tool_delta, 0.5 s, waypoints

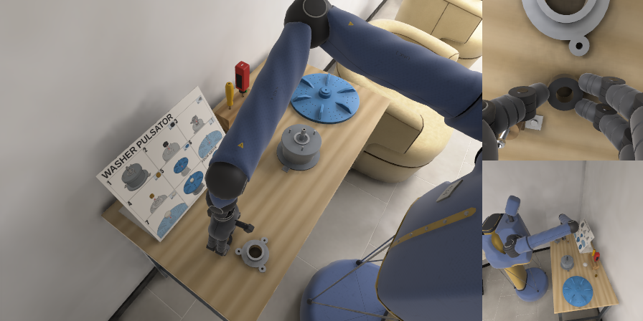R -48 910 335, 0 100 -1, -45 -1 -89, 29, tips 0 -26 176, 15 26 178, -15 25 178. Base. Camera 940, 0 82 57, 100 0 0

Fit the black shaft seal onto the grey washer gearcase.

R516414433500500507485t500510497i500491498m500493498 B500500500
